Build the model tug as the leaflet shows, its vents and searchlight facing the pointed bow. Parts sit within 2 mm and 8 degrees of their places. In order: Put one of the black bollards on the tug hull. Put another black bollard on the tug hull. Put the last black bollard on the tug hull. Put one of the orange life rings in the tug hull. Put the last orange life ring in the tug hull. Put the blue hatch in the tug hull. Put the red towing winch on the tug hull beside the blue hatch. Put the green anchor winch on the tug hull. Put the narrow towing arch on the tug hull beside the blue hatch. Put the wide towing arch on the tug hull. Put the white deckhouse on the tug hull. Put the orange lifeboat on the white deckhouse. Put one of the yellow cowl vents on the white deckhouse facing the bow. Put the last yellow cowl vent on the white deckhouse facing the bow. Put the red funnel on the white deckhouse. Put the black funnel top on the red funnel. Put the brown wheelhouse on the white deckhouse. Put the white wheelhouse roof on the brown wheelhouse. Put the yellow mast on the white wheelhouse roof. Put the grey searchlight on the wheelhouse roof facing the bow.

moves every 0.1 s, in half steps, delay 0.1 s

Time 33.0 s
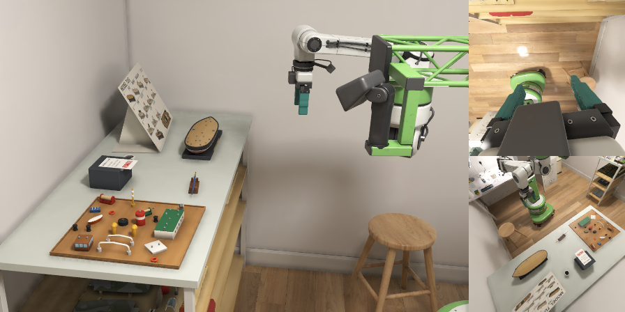C523 R556644696500600500497500600094e641597685

hold
R500496500
R500488500e500488500
R500478500e500476500
R500468500e500466500
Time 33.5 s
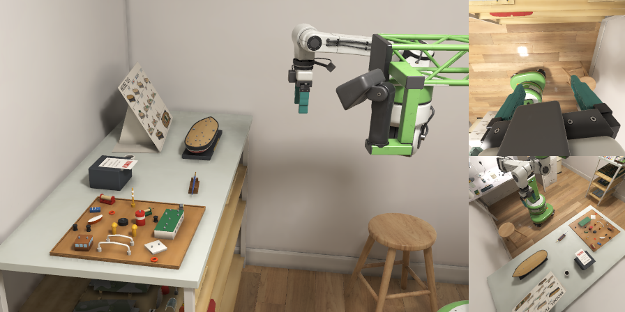C523 R556641696500600500497500600094e640594685

R500458500e500462500
R500448500e499456499
R500452500e499458499
R500458500e500462500
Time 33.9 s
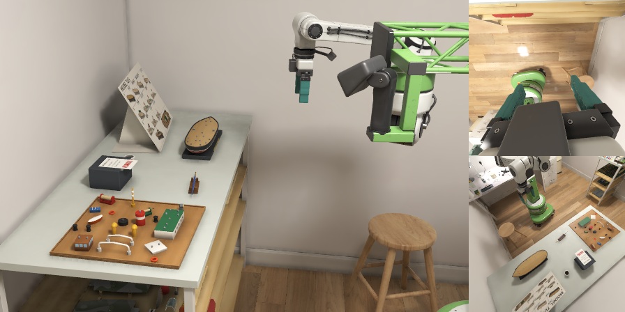C523 R556631696500600500497500600094e640586685

R501460499e500462500
R501462499e500462500
R500464500e500462500
R500464500e500462500
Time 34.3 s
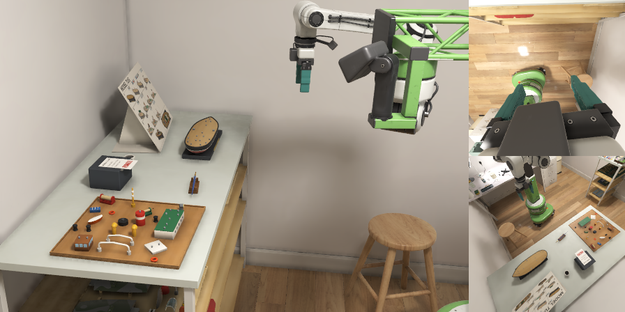C523 R556623696500600500497500600094e640577685

R500462500e500462500
R500462500e500462500
R500460500e500462500
R500462500e500462500
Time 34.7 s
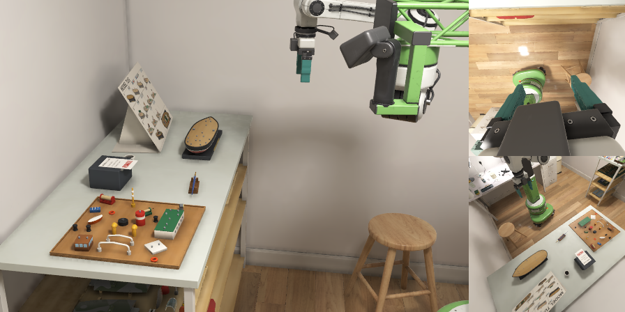C523 R556615696500600500497500600094e640569685

R500462500e500462500
R500464500e501464501
R500460500e501460501
R501458499e500456500
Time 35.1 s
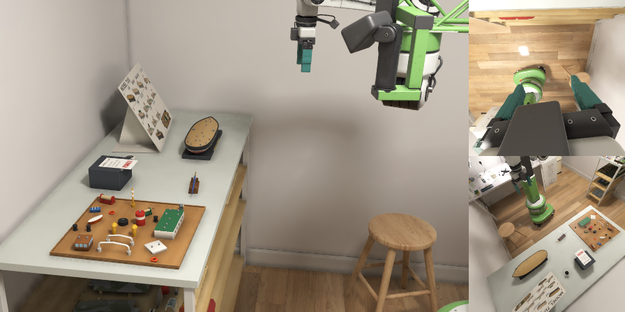C523 R556606696500600500497500600094e640561685

R501454499e500456500
R500456500e500456500
R500458500e500456500
R500462500e500460500
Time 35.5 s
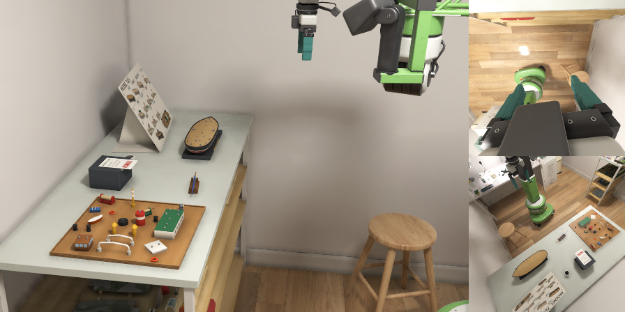C523 R556597696500600500497500600094e640551685

R500470500e501466501
R500482500e501476501
R500492500
hold
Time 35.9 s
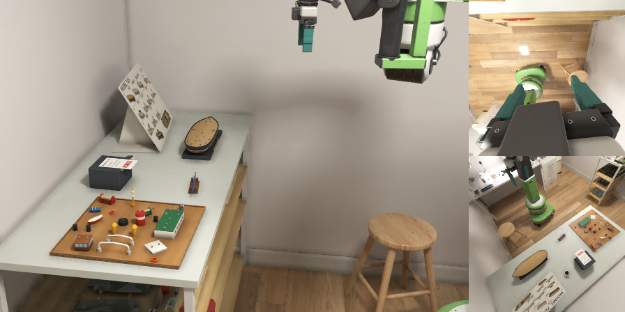C523 R556593696500600500497500600094e641546685

hold
hold
hold
hold
B503499498
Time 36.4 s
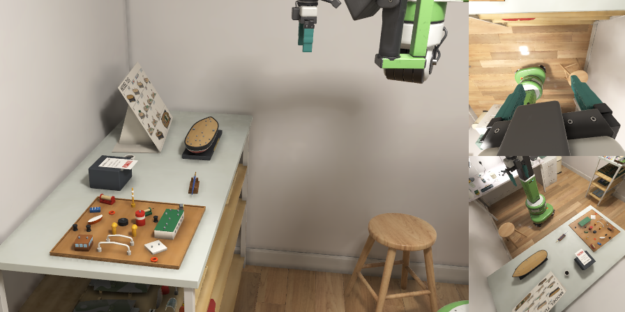C523 R556593696500600500497500600094e641546685

B507498495
B512497492
B517497489
B521496486
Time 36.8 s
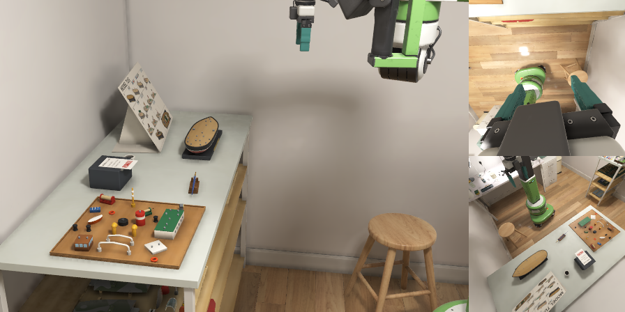C523 R553593700500600500500500600094e637546687

B525494483
B528493481
B532492479
B535491477
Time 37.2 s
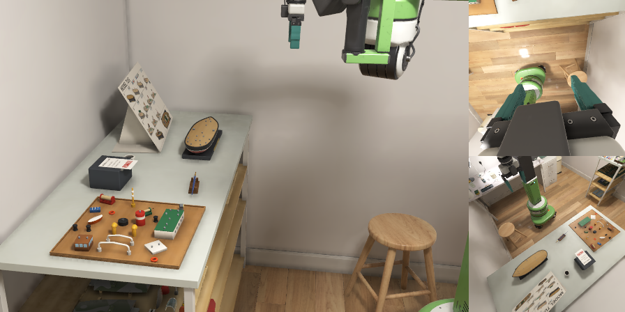C523 R547593711500600500505500600094e630546693

B538491475
B540490473
B541490472
B542489471
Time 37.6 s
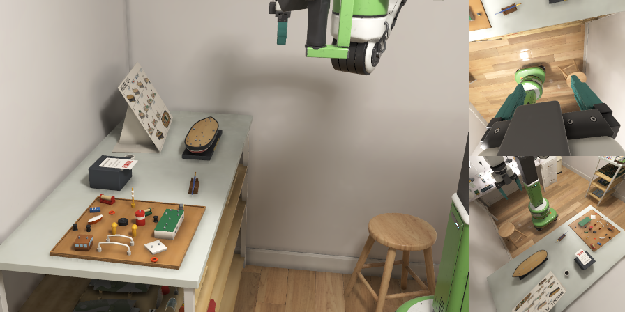C523 R538593727500600500514500599094e620546702

B543489471
B543489471
B543490472
B542490472
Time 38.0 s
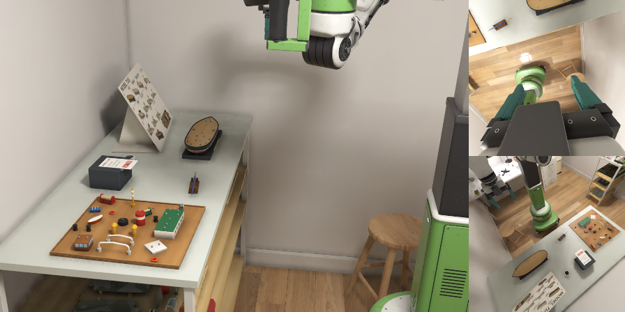C523 R530593745500600500522500597094e609546713

B540490473
B537491475
B535491477
B532492478
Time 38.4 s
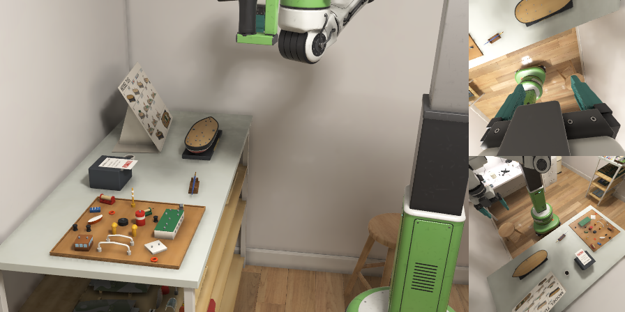C523 R525593761500600500530500595094e601546723

B529493480
B525494483
B521495486
B517496489
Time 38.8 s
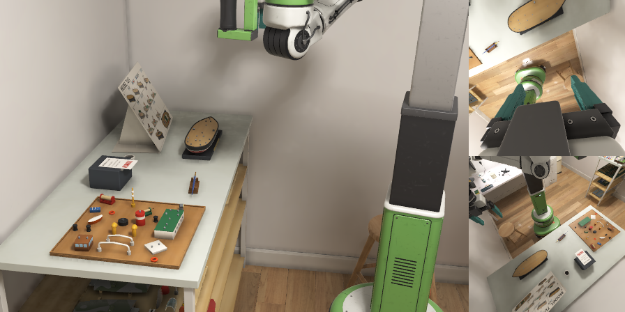C523 R522593772500600500535500594094e596546730

B513497492
B508498495
hold
hold
